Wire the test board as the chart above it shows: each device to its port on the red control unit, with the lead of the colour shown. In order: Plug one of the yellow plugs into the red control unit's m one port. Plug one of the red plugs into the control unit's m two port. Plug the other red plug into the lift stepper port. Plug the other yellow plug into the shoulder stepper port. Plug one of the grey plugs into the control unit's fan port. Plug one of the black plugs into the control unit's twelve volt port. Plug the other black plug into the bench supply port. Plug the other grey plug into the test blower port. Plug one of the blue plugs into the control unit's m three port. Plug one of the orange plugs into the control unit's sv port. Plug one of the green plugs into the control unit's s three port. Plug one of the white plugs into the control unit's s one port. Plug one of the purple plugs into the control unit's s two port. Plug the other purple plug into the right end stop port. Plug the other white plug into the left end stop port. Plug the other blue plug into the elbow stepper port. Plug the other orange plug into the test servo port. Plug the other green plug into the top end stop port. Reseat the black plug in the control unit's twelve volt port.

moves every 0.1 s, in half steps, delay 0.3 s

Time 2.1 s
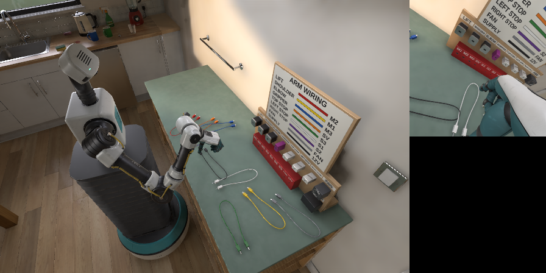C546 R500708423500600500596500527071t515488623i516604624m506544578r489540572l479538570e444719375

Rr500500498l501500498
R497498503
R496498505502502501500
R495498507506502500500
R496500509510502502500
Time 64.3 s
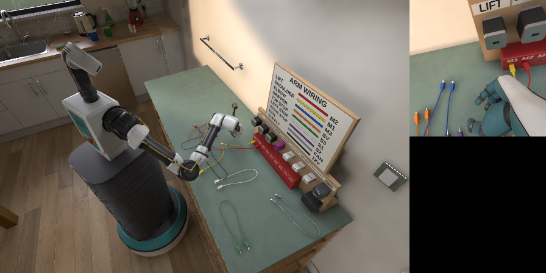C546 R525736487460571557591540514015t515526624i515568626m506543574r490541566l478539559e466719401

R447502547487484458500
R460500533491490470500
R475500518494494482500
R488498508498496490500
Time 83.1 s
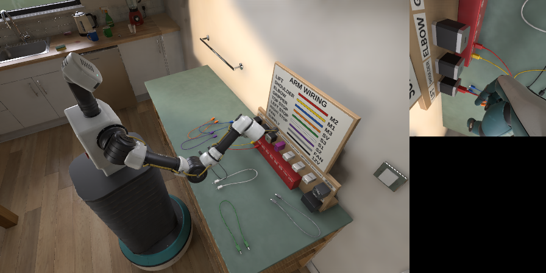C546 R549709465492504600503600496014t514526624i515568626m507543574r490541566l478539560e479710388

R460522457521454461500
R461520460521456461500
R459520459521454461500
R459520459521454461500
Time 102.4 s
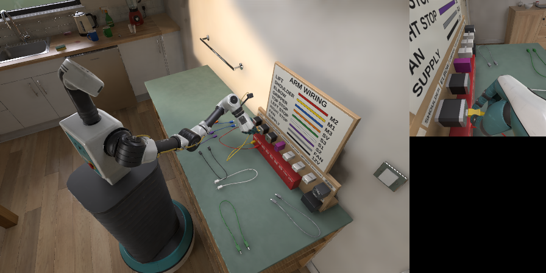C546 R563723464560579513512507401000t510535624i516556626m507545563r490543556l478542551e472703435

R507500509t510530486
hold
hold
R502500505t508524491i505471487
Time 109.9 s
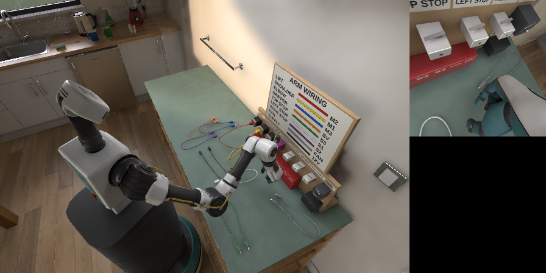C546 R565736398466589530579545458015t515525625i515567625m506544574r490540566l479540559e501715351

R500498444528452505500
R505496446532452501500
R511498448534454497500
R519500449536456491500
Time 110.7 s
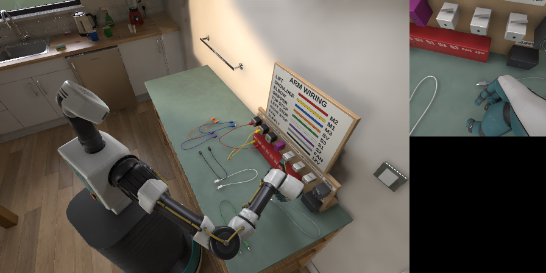C546 R568736375444577530581543541015t515525625i515567625m506544574r490540566l479540559e506687307

R541512474530476471500
R543522481527478472500
R540528487522482474500
R526528494515488480500
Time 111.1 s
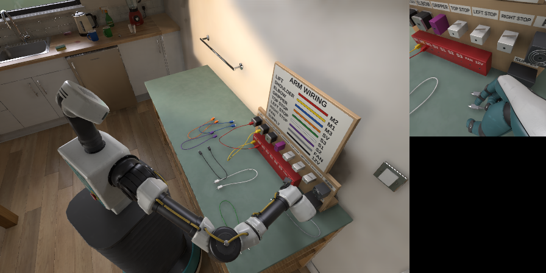C546 R575738369451579537577520560015t515525625i515567625m506544574r490540566l479540559e506685306

R514520497510494487500
R504508500
R497500501
hold
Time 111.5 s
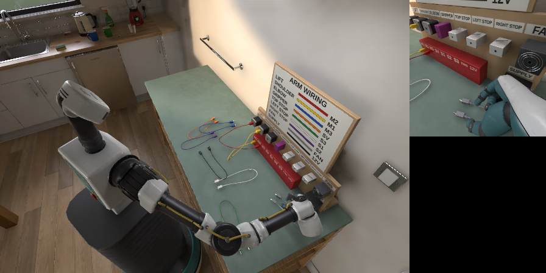C546 R583745368459581543573500569015t515525625i515567625m506544574r490540566l479540559e508692315

hold
hold
hold
hold
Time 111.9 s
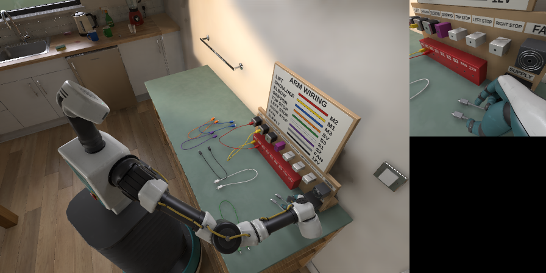C546 R583745368459581543573500569015t515525625i515567625m506544574r490540566l479540559e508693315

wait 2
R486500512500498500500
R479506524
R472520536
R470534541499498497500
R474548535
R483552521
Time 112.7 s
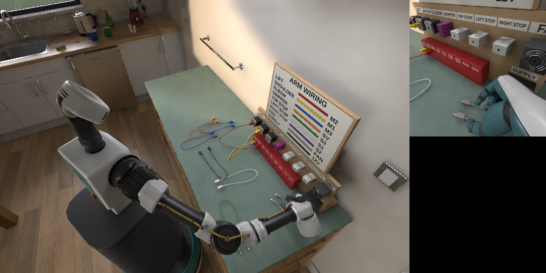C546 R581746371459581542572500569015t515525625i515567625m506544574r490540566l479540559e506694314

R489546511
R491536505
R494522504500500500500
R495512502
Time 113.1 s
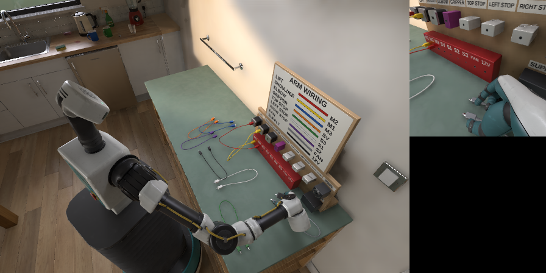C546 R577757377459581542571500570015t515525625i515567625m506544574r490540566l479540559e504701318

R496502500
R496498500
Rt500501500
hold
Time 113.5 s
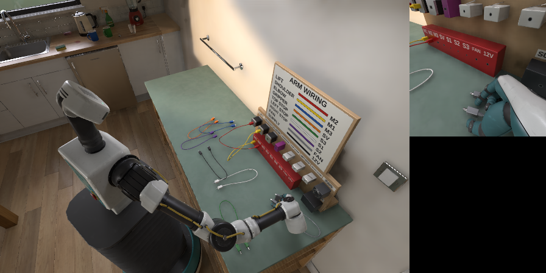C546 R576762377459581542571500570015t515525624i515567625m506544574r490540566l479540559e504703321

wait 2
R497498501t500505500i500496500
hold
R497498501t499506500i500496500
Rt499505500i500496500
Rt499505499i501496500
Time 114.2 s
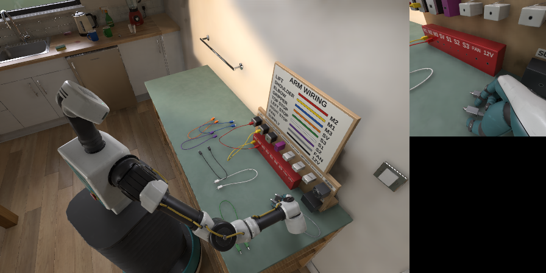C546 R576762377459581542571500570010t516529625i515564625m506544574r490540566l479540559e504703321

R497498501t499506499i501496500
Ri500496500
Ri500496500
Rt499504499i500495499
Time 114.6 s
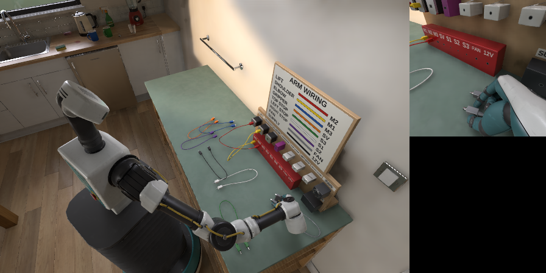C546 R576762377459581542571500570004t517533624i516561625m506544574r490540566l479540559e504703321

Rt501516494i503484493m500500497r500500498l500500498
Rt502527488i505475487r500500497
Ri505476488m500500497l501500497
Rt501517494i503484494m500500497r500500497
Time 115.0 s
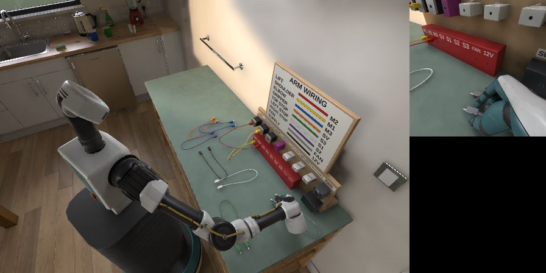C546 R576762378459581542571500570001t516535624i516558625m506544574r490540566l479540559e504703321

R497492501t500511496i502489496m500500497r500500497l501501498
R497488501m500500497l500500498
R496472500m500500497r500500497l500500498
R496450500502500501500m500500497l500500498
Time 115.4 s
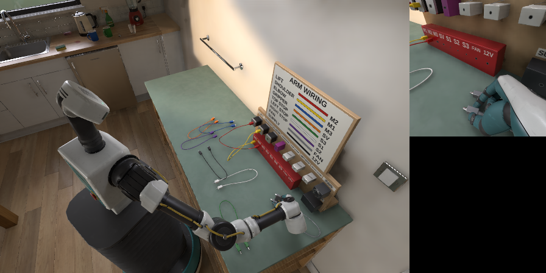C546 R576762378459581542571500570000t516536624i517558625m507544570r490540562l479540556e504703321

R492426503506500507500
R487412505508502516500m500500497r500501497l500501498
R480404511514502530500
R473404517520502541500t501513495i502487495m500500497l500501498
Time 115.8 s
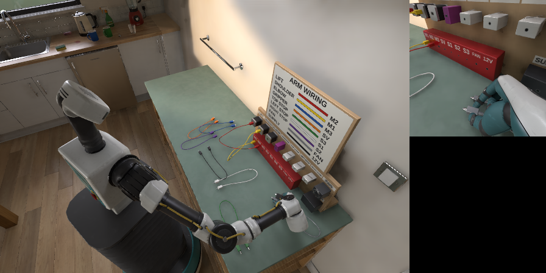C546 R576753378458580543571500570001t516535624i516558625m507544566r490540559l478540554e505699316

R468406524525500548500m500501498r500501499
R466412525528498551500t502517494i503484494l500501499
R463416526529494554500t502519493i503481492r500502499
R460420529529492556500t502522491i503479490
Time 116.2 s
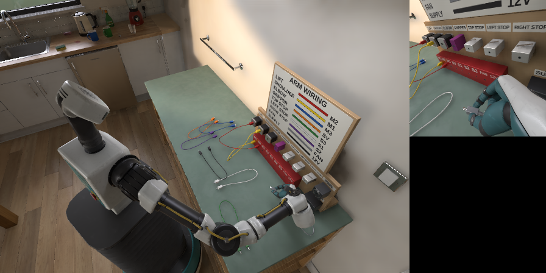C546 R571734382440560553571509570001t516535623i516558625m507544563r490541557l478541552e507692314

R459422530529488556500t503525490i505476489
R459428530528484551500t503527488i503473487
R457434534529480549500t506526488i497474486
R455440535529476549500t509523490i503476488
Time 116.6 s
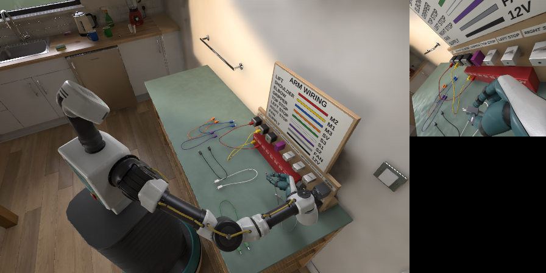C546 R562714389420515558560520578000t512537623i521557625m507545563r490543556l478542551e509692319

R455442535529472545500t509525489i503475487
R458444532527472540500t509527488i505473487
R468438525521478528500t505520492i504481492
R478426517513486516500t503522491i504480491
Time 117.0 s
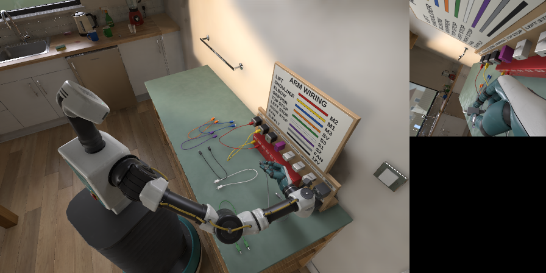C546 R555702395413480544541519589000t516536624i516558625m507545563r490543556l478542551e510696327

R486412507507492509500t500515495i501486495m500500499
R491406501t500511496i495488495
R494402498t505510497i492487495
R496400498t507511496i499488495
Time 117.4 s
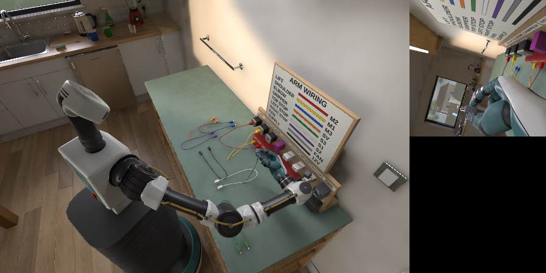C546 R550687398412463531527514595000t515537623i526557625m507545563r490543556l478542551e511696329

R496400500i501489496m500500501
R496404500t502513496
R496404500
R496408500t499512496
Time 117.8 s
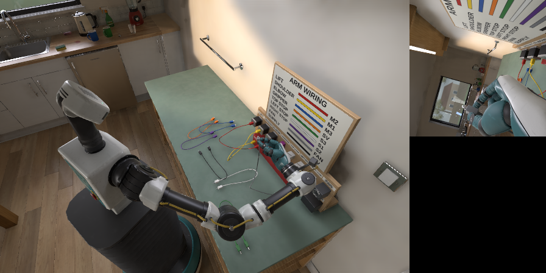C546 R550668398412463530527514595001t520535624i516558625m507545562r490543556l478542551e513690325

R496410498
R496410498
R496414500
R496420500
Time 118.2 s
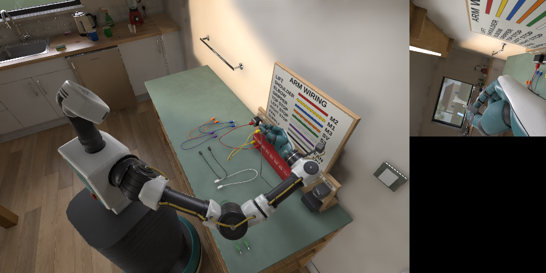C546 R550649398412463531527514595001t519536624i516559625m507545563r490543556l478542551e515683325

R496434500
R496454500t499511496i502488496
R496472500
hold
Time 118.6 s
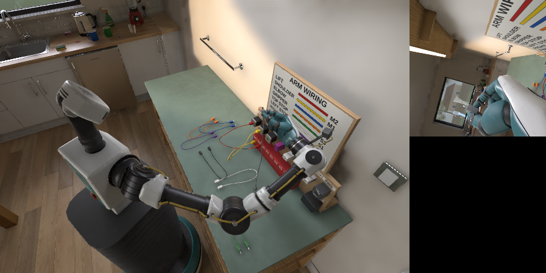C546 R550633398412463531527514595001t519536624i516559625m507545563r490543556l478542551e517679328

hold
hold
hold
hold
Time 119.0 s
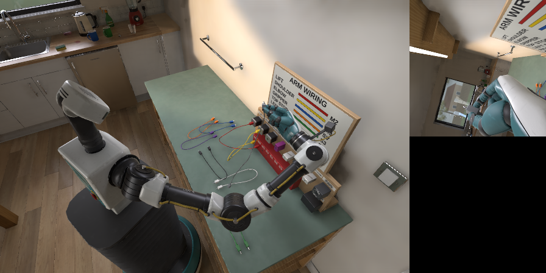C546 R550630398412463531527514595001t518536624i516559625m507545563r490543556l478542551e517678329

hold
hold
hold
hold
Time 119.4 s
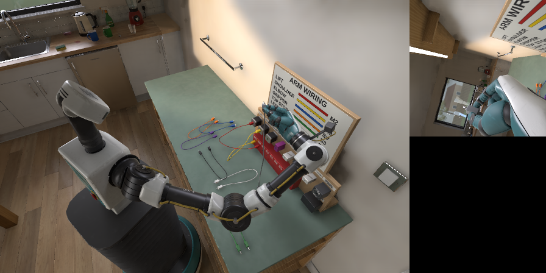C546 R550630398412463531527514595001t518536624i516559625m507545563r490543556l478542551e517678329

hold
Rt499511496
hold
hold
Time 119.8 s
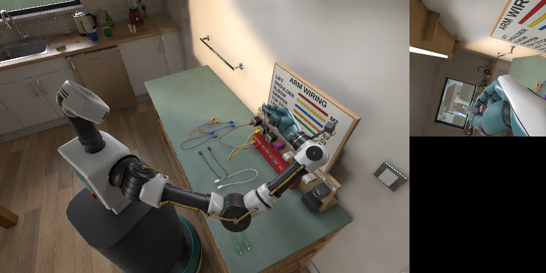C546 R550630398412463531527514595001t518536624i516559625m507545563r490543556l478542551e517678329

hold
hold
hold
hold
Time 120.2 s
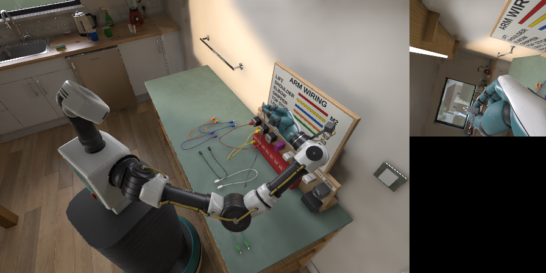C546 R550630398412463531527514595001t516536623i516559625m507545563r490543556l478542551e517678329

hold
hold
hold
hold
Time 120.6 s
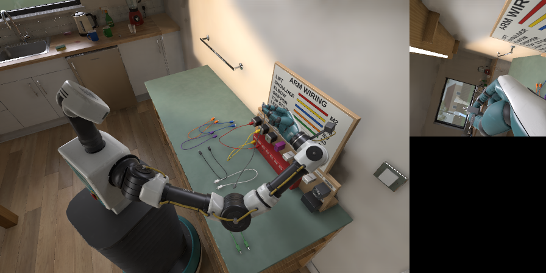C546 R550630398412463531527514595001t516536623i516559625m507545563r490543556l478542551e517678329

hold
B498497503
B495491508
B490485514
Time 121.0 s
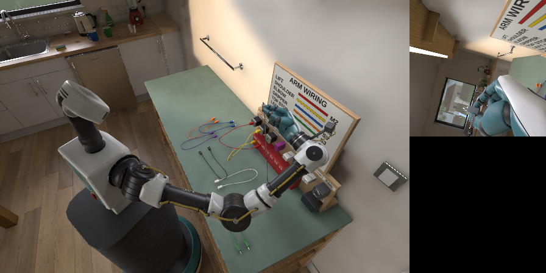C546 R550630398412463531527514595001t516536623i516559625m507545563r490543556l478542551e517678329

B487479520
B484474524
B482470528
B481468530
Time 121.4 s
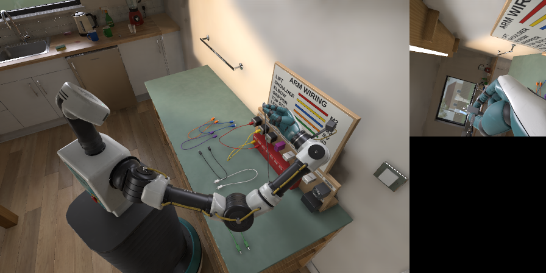C546 R551630397411463527523514596001t516536623i516559625m507545563r490543556l478542551e521678326

B480467531
R495496502 B481469530
B483471527
B484475523
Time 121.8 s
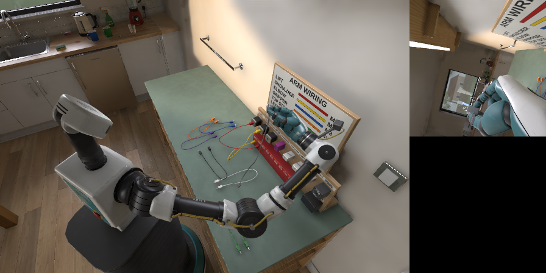C546 R554630396409463519515514598001t516536623i516559625m507545563r490543556l478542551e531678323

Rt502510497i502487495 B487480519
B491486514
B496492507
hold
